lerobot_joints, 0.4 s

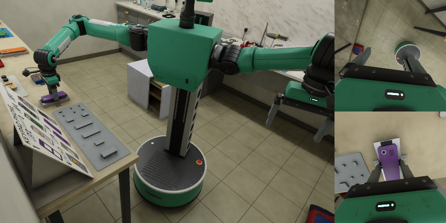R joints 81 90 -91 111 -96 81 -138, 438 -548 902, 0 -4 -100, -36 -93 4, 57. L joints 148 67 -131 95 111 -103 22, 513 496 1190, 0 0 -100, 0 -100 0, 110. Torso joints 616. Base. Camera 1051 346 1521, -75 -30 -58, -43 90 9
{"right_j1.pos": 80.7, "right_j2.pos": 90.4, "right_j3.pos": -90.8, "right_j4.pos": 110.9, "right_j5.pos": -95.9, "right_j6.pos": 81.1, "right_j7.pos": -137.5, "right_grip.pos": 52, "left_j1.pos": 147.8, "left_j2.pos": 67.5, "left_j3.pos": -130.5, "left_j4.pos": 94.6, "left_j5.pos": 110.6, "left_j6.pos": -102.8, "left_j7.pos": 22.0, "left_grip.pos": 100, "t1.pos": 616.4, "forward.pos": 0.0, "left.pos": 0.0, "turn_left.pos": 0.0}

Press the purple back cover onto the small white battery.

{"right_j1.pos": 80.8, "right_j2.pos": 90.6, "right_j3.pos": -90.6, "right_j4.pos": 110.9, "right_j5.pos": -95.6, "right_j6.pos": 81.3, "right_j7.pos": -137.8, "right_grip.pos": 56, "left_j1.pos": 148.0, "left_j2.pos": 67.6, "left_j3.pos": -130.5, "left_j4.pos": 94.8, "left_j5.pos": 110.6, "left_j6.pos": -102.9, "left_j7.pos": 22.1, "left_grip.pos": 100, "t1.pos": 616.8, "forward.pos": 0.0, "left.pos": 0.0, "turn_left.pos": 0.0}
